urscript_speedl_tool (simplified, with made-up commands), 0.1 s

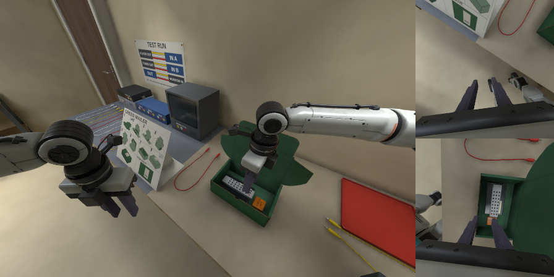R 145 418 274, 1 100 0, 64 -1 77, 40. L -237 411 181, 0 100 0, 100 0 5, 40. Base. Camera 573, 0 62 78, 100 0 0

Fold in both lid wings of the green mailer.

right: speedl(in_tool([0.000, 0.000, 0.000, 0.00, 0.00, 0.00]), a=5)
right: rq_move(175)
left: speedl(in_tool([0.000, 0.000, 0.000, 0.00, 0.00, 0.00]), a=5)
left: rq_move(175)
set_base([-0.020, -0.001, -0.42])
